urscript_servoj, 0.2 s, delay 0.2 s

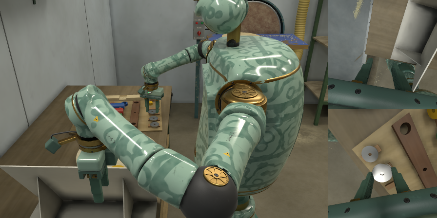R joints 13 80 -28 109 100 -89 -24, 349 -463 79, 0 -1 -100, 96 -27 1, 42. L joints 93 75 -73 117 144 -130 90, 380 371 297, -1 1 -100, 1 -100 -1, 44. Torso joints 392. Base. Camera 194 898 769, 6 -89 -45, -100 -6 -2
servoj([0.2195, 1.3987, -0.4827, 1.8953, 1.7412, -1.5592, -0.4174]) # right
rq_move(159) # right
servoj([1.6149, 1.3172, -1.2827, 2.0455, 2.5060, -2.2753, 1.5762]) # left
rq_move(153) # left
set_torso([0.392])
set_base([0.000, 0.000, 0.0000])

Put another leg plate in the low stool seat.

servoj([0.4097, 1.1437, -0.6456, 2.1088, 1.6772, -1.8726, 0.0293]) # right
rq_move(182) # right
servoj([1.6144, 1.3181, -1.2822, 2.0452, 2.5055, -2.2743, 1.5743]) # left
